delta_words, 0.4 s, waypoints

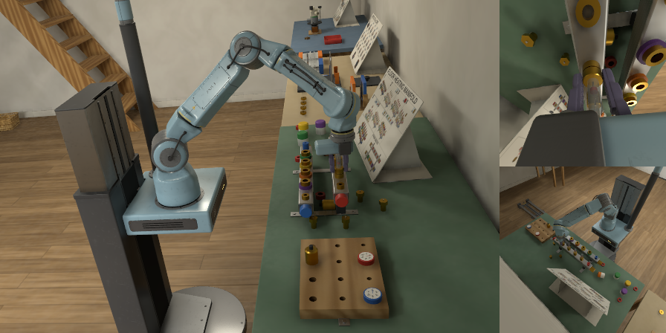R 202 635 1225, 0 100 0, -100 0 2, 26. Base. Camera 1591, -5 44 90, 99 11 0

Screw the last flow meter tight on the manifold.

R left 5 down 1 near 8 cw 51 tipleft 1 close 26 B500500500
